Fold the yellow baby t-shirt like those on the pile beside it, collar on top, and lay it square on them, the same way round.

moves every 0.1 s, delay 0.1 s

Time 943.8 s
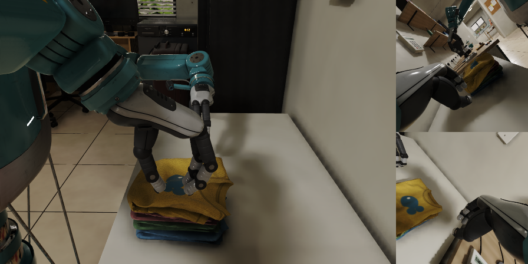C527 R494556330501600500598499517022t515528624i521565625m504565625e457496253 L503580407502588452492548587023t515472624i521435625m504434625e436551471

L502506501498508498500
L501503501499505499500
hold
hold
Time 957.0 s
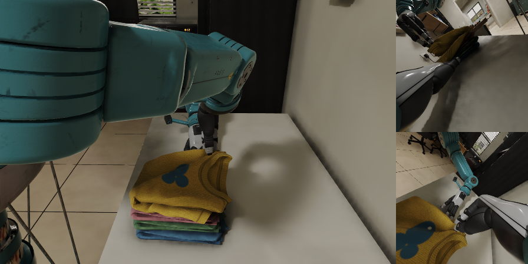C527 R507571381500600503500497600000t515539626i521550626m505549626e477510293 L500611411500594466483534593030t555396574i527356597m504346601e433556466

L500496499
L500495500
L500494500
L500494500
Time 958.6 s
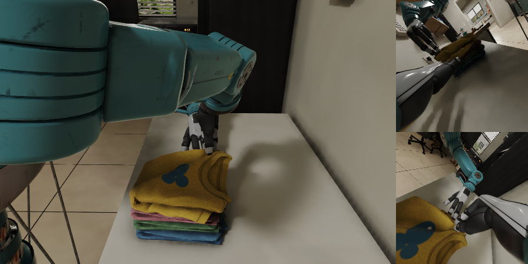C527 R507571381500600503500497600000t515539626i521550626m505549626e477510293 L500601410500594466483534592030t555396574i527356597m504346602e433554470

L500494498
L500495498
L500497498
hold
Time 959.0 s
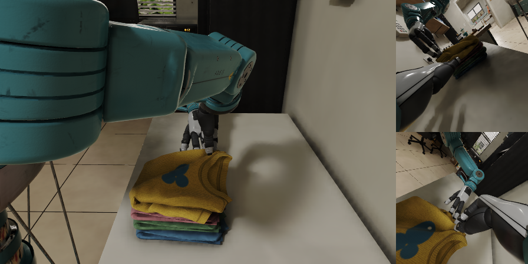C527 R507571381500600503500497600000t515539626i521550626m505549626e477510293 L500599410500594466483534592030t555396574i527356597m504346602e433553470

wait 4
L500500499
hold
hold
hold
L500498500
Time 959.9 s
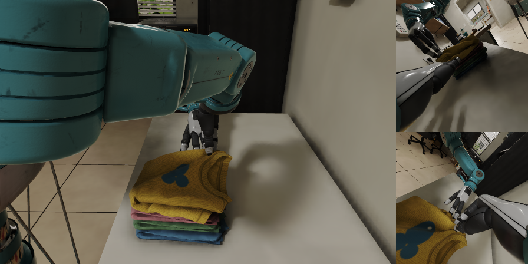C527 R507571381500600503500497600000t515539626i521550626m505549626e477510293 L500599409500594466483534592030t555396574i527356597m504346602e433553470

R499499500 L500496500
R499498500 L500495499
R500497500 L500495498500500501500
R499498500 L501495498
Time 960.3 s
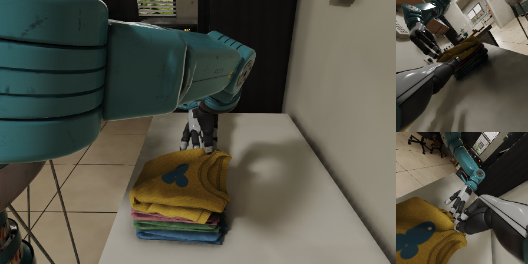C527 R507570381500600503500497600000t515539626i521550626m505549626e477509293 L500597409500594466483534592030t555396574i527356597m504346602e433553470

R499498501 L501495497
R499498501 L500495496
R499498501 L499496496
L500497496
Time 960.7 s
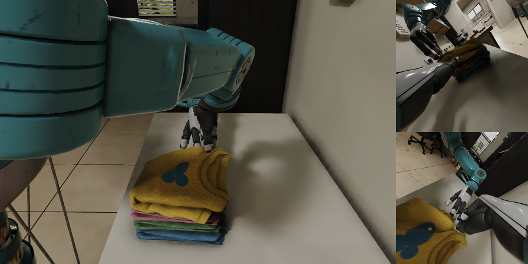C527 R506569381500600503500497600000t515539626i521550626m505549626e477509293 L500595407500594466483534593030t555396574i527356597m504346602e434553470

R500499500 L500497495
R500498500 L500498494
L500499494
R500499501 L500500494
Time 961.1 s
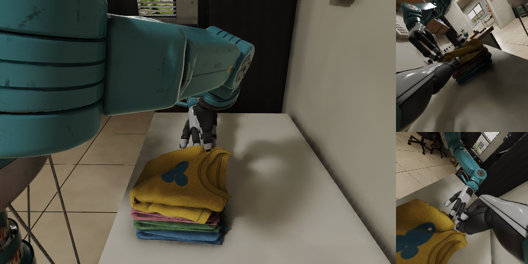C527 R506569381500600503500497600000t515539626i521550626m505549626e477509293 L500594405500594466483534592030t555396574i527356597m504346602e434553470

L500501494
R500500501 L500501494
L500501494
R500500501 L500501495
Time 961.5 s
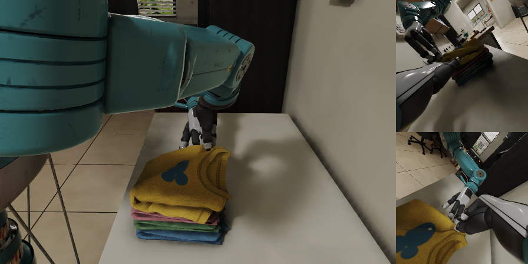C527 R506569382500600503500497600000t515539626i521550626m505549626e477509293 L500595402500594466483534592030t555396574i527356597m504346602e434554469

L500501495
R500500501 L500501494
L500501494
R500500501 L500501494
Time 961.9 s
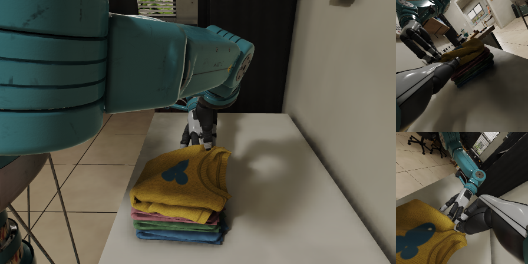C527 R506569382500600503500497600000t515539626i521550626m505549626e477509294 L500595400500594466483534593030t555396574i527356597m504346602e435554467

L500501495
R500499501 L500501495
L500501494
R500500501 L500501494
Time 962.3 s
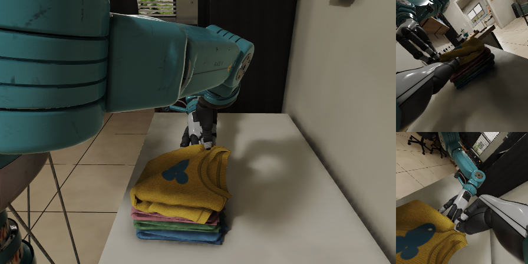C527 R506568382500600503500497600000t515539626i521550625m505549626e477509294 L500596398500594465483534592030t555396574i527356597m504346602e435555466

L500501495
R500500501 L500501495
L500501496
hold
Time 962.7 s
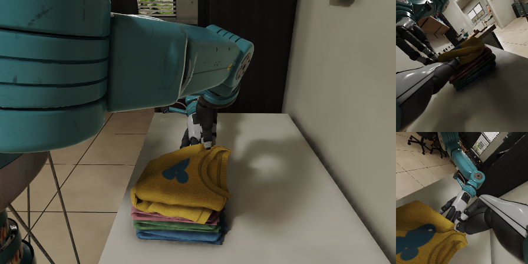C527 R506569383500600503500497600000t515539626i521550625m505549626e477509294 L500596396500594465483534592030t555396574i527356597m504346601e436555465

hold
hold
Li500501499
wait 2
Li500500499
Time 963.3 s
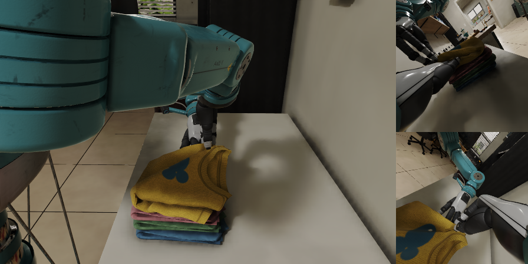C527 R506569383500600503500497600000t515539626i521550625m505549626e477509294 L500596396500594465483534592029t555396574i527358597m504346601e436555465

Li500499500
L502500501501500500500
L504499503i500500501
L505499503
L505499503i500500501
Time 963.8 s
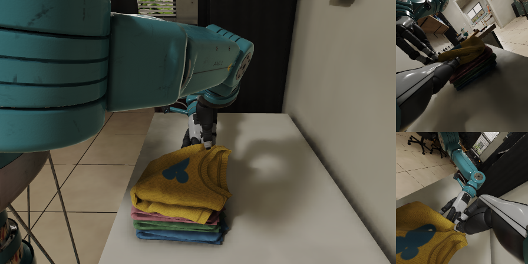C527 R506568383500600503500497600000t515539626i521550625m505549626e477509294 L501596396500594466483533593029t555396574i527357596m504346601e437555465

L505500503
L505500503
L505499503
L505499503
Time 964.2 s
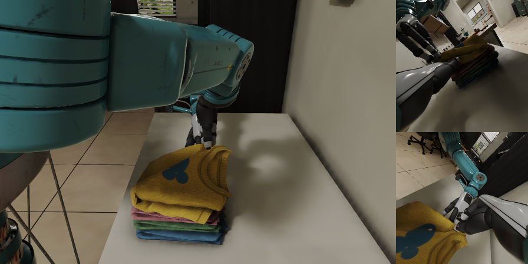C527 R506569383500600503500497600000t515539626i521550625m505549626e477509294 L504596398500594466483533593030t555396574i527356597m504346601e438554464

L505500502
L505500502
L505500502
L506500503
